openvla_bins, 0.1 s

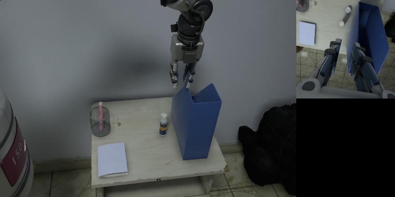R 105 -63 910, -5 68 74, 99 -5 12, 28. Camera 872, 3 -76 -65

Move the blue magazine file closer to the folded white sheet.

132 130 131 129 128 127 60
